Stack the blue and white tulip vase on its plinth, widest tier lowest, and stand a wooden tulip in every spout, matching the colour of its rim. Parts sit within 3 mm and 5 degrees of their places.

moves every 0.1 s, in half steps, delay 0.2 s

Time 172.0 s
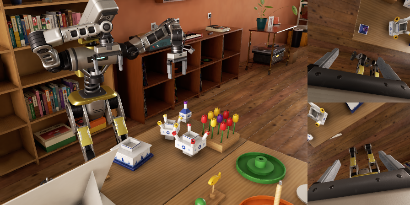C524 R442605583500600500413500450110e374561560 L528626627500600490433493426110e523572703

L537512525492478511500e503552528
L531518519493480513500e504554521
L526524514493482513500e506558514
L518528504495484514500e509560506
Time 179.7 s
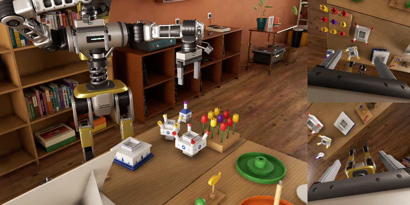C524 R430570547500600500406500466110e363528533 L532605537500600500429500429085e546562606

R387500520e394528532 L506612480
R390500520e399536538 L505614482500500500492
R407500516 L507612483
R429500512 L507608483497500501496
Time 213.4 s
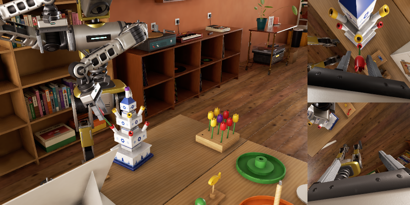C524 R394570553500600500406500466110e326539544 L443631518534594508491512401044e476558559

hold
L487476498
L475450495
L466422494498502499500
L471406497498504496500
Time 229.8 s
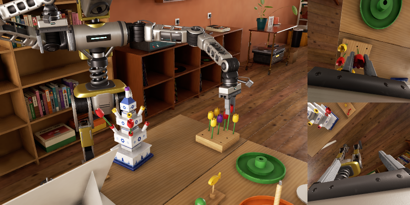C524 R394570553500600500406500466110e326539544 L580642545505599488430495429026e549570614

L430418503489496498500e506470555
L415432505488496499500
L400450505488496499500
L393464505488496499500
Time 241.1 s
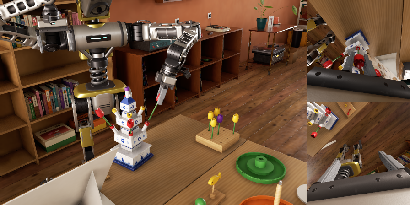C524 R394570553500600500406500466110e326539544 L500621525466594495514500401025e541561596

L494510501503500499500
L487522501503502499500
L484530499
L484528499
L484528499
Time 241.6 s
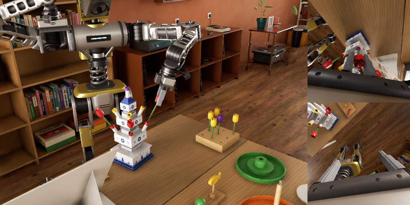C524 R394570553500600500406500466110e326539544 L499623525466594496513501401025e541562595

L487528498
L488522499
L491514499500500500519
L496508499
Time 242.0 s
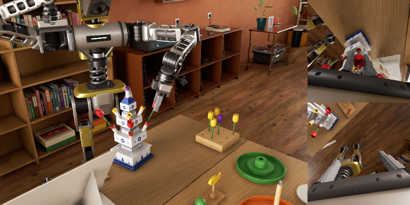C524 R394570553500600500406500466110e326539544 L496629525466594496513501401025e540565593

hold
hold
L500500500
hold
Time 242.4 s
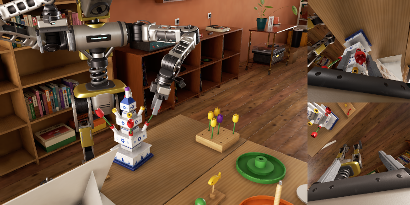C524 R394570553500600500406500466110e326539544 L494631525467594496513501401044e539566593

hold
L513476502
L529456503e509476516
L555452501500498500500
L577468497502496497500
L596496490502496494500
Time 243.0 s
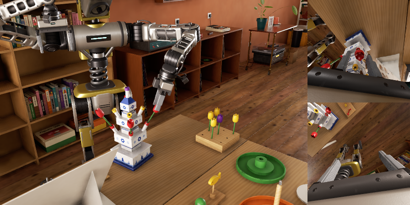C524 R394570553500600500406500466110e326539544 L497626525466594496513501401044e540563594

L602524489502496494500
L604542496502494494500
L603546505500494493497e505514511
L602546521501494491500e510512517
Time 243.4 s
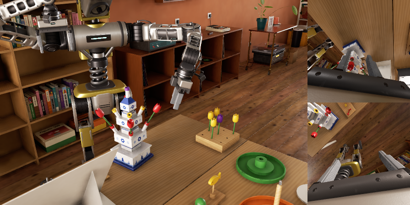C524 R394570553500600500406500466110e326539544 L519626524470595496516501401044e542564597

L598546533501494491495e513512521
L593546544503494492500
L589544551502494494500
L586544558500494493500
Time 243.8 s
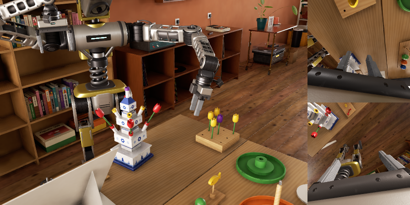C524 R394570553500600500406500466110e326539544 L540636529475597496521501402044e543567600

L582542561500494493497
L566536552502496494500
L548526540502498494500
L526514522
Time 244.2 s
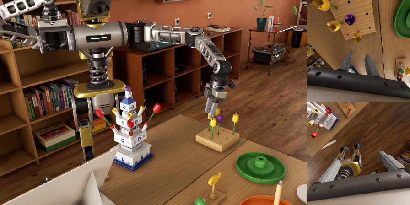C524 R394570553500600500406500466110e326539544 L558645541480598496525501403036e547571608

hold
hold
hold
L497520501
L497540501
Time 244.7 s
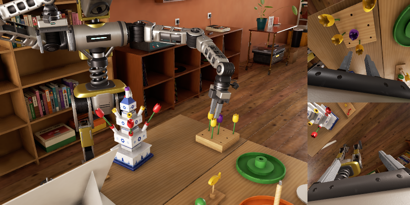C524 R394570553500600500406500466110e326539544 L563648545482598496526501403036e548572611

L497552501
L498552499499498502500e492516483
L497546501e493516486
L498534499500500500500
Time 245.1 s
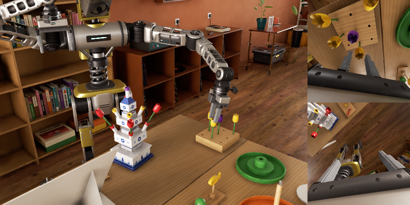C524 R394570553500600500406500466110e326539544 L562653545482598496525501403036e547575610

L499520502
hold
hold
L500500500500500500464
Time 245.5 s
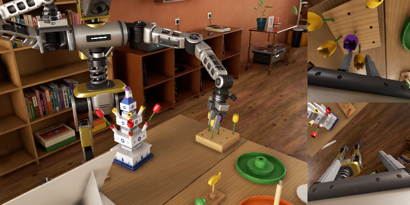C524 R394570553500600500406500466110e326539544 L562662545481598496526501403036e546578607

hold
hold
hold
hold
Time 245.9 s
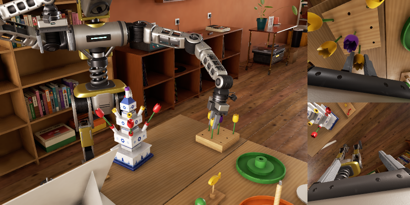C524 R394570553500600500406500466110e326539544 L562662545481598496526501403026e546578607

hold
L501480498
L500460500
L497440501499500497500
L488430504501500496500
L464422510502502494500
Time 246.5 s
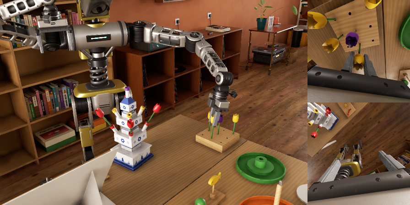C524 R394570553500600500406500466110e326539544 L562657545482598496526501403026e546576609

L441420513503502492500
L423426518502502489500
L414434519502502489500e506466531
L409442520502502489500e503468521
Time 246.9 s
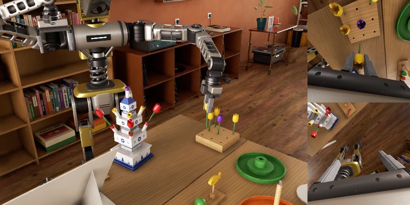C524 R394570553500600500406500466110e326539544 L553640547487599497525500403026e550568617

L407446519504502491500
L406448521503504492500
L406448518503504492500
L404448517504502491500
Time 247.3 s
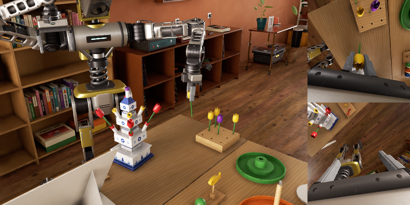C524 R394570553500600500406500466110e326539544 L534628551496600499524500403026e550562622

L403448514502502489500
L402450509502502489500
L402452501503502492500e475460434
L401454493503502492500e465454423
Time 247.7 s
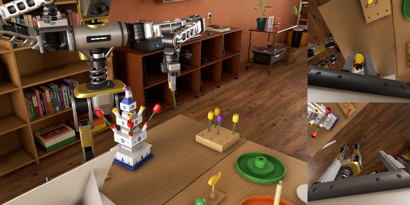C524 R394570553500600500406500466110e326539544 L513617555503600500521499402026e549557618

L401456486502502489500
L402460477502504489500
L403462468501504491500
L405464462501502491500
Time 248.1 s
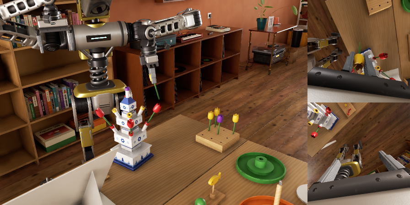C524 R394570553500600500406500466110e326539544 L492607553511599502520499402026e542548602

L407466456501502491500e413466419
L410470448502502489500e404468425
L411474442502502489500e396476432
L413478439501502491500
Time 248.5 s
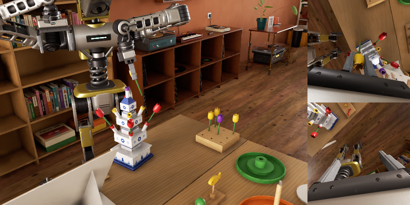C524 R394570553500600500406500466110e326539544 L472599544518598503518500402026e526541583

L413480436500504490500
L414484434500504490500e376480462
L417490434500504490500e372486471
L430510433500502490500
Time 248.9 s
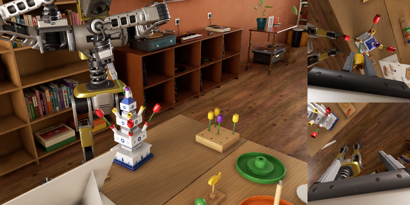C524 R394570553500600500406500466110e326539544 L454595531526597504516500401026e503538570

L447534440501502491500
L478544461500502493500
L504540483501502496500
L512526496499502497500
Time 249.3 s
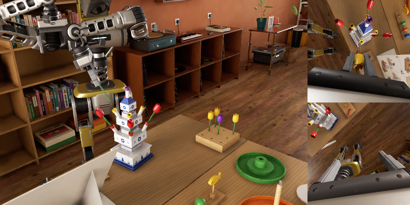C524 R394570553500600500406500466110e326539544 L440598518532594505515500401026e478540564

hold
hold
hold
hold
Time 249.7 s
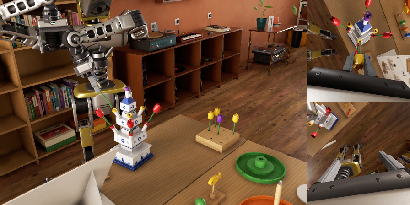C524 R394570553500600500406500466110e326539544 L441602517534594504514500401026e476543563

hold
hold
L503500499
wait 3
L506510502502498501500
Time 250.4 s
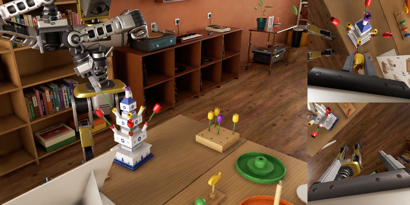C524 R394570553500600500406500466110e326539544 L442602517534594504514500401026e476543563

L512522503504498501500
L515530503
L515530503
L515528503
L515526503
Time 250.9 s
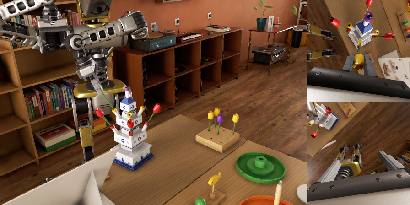C524 R394570553500600500406500466110e326539544 L443605518534594507515502401026e478545562

L512522501
L507516500500500500518
L503508502
hold
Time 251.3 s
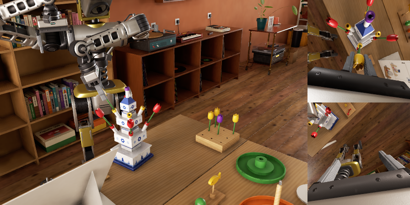C524 R394570553500600500406500466110e326539544 L447612518534594507515502401026e481548562

hold
L501500498
hold
hold
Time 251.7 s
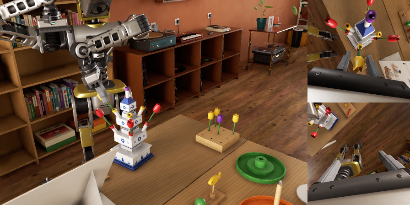C524 R394570553500600500406500466110e326539544 L447613519534594507515502401044e482548561

hold
L487476498e485484504
L473448496e471472507
L465420498
L472408503
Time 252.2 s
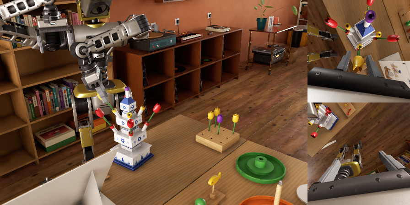C524 R394570553500600500406500466110e326539544 L446611518534594507515502401044e481547562

L512416515501502498500
L559436528501504496500e556448524
L592464536e584442533
L604488539499502497500e595454538
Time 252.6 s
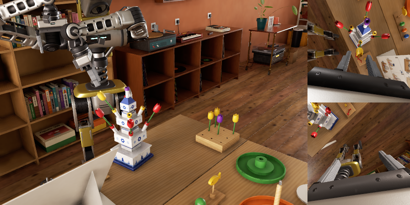C524 R393570553500600500406500466110e326539544 L442594519534594506514502401044e477539564

L606506540501502496500e598474538
L607514539501504496500e595488538
L607518539e593496541
L605522538499502497500e588502545
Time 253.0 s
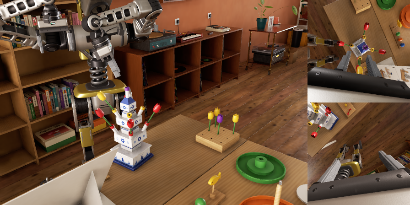C524 R394570553500600500406500466110e326539544 L463590527537593505512501401044e496530572

L603528536501502496500e581506548
L603532536501504496500e577512550
L602536535e573516552
L600542534499502497497e568522553
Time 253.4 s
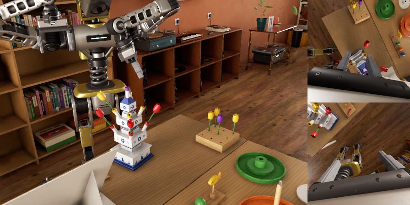C524 R394570553500600500406500466110e326539544 L486594535539592504510500400044e516530581

L597548535501504496500e561526553
L595552535501504496500e556530553
L593554534501502496500e552532552
L591558533499502497500e547538551
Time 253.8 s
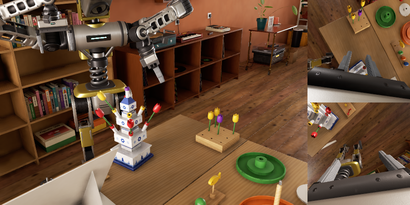C524 R394570553500600500406500466110e326539545 L507603543542591503507500400041e531534593

L588564531499504497500e547556551
L586566530501504496497e546566553
L586568530e541568557
L586568530499502497500e532562556
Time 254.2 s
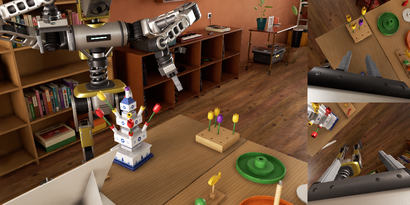C524 R394570553500600500406500466110e326539544 L527616550544590502505500400041e542543605

L585568531498504496500e525560556
L585566531499504494500e518552551
L585566531e513542548
L583566527499502497500e509540540
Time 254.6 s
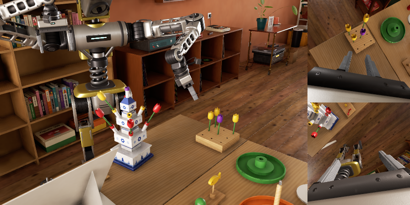C524 R394570553500600500406500466110e326539544 L545631556546589501503500400038e549557617

L571556524499504497500e506532533
L554542520
L529522510
hold
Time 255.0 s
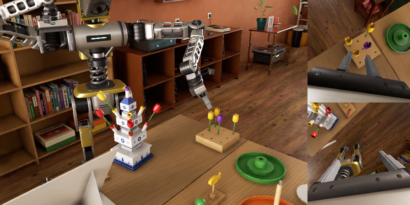C524 R394570553500600500406500466110e326539544 L562644562548588500500500400038e551565626

hold
hold
hold
hold
L498500499
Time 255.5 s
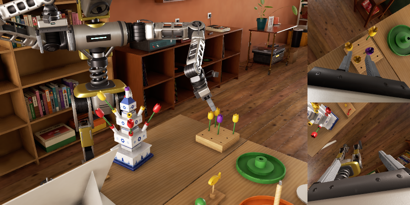C524 R394570553500600500406500466110e326539544 L566647564548588500500500400038e551566627

hold
L498500499
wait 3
L499520502
L499540502
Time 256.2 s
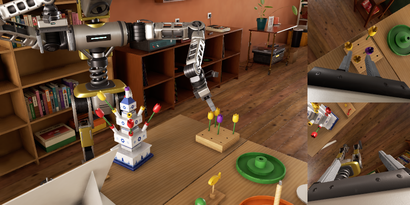C524 R394570553500600500406500466110e326539544 L566647563548588500500500400038e551566627

L499552502
L500550500
L497544501
L497536501
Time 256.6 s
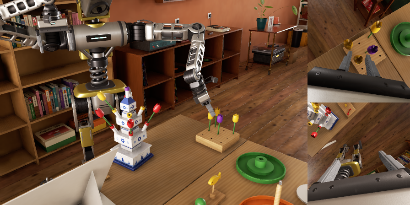C524 R394570553500600500406500466110e326539544 L565655564548588500500500400038e551568624

L498520499
L500506500
hold
L499500502500500500462
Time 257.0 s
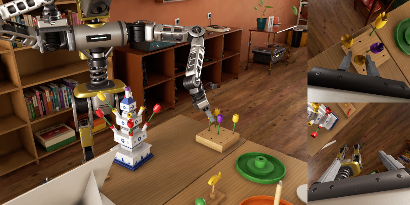C524 R394570553500600500406500466110e326539544 L565661563548588500500500400038e550571621

hold
hold
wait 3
L500482500
L499460497e504478512
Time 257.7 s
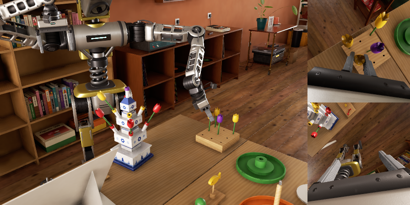C524 R394570553500600500406500466110e326539544 L565661564548588500500500400025e550571621

L492444487502506501500
L481438470503514502500
L464438446505524506500
L449444426507532507500
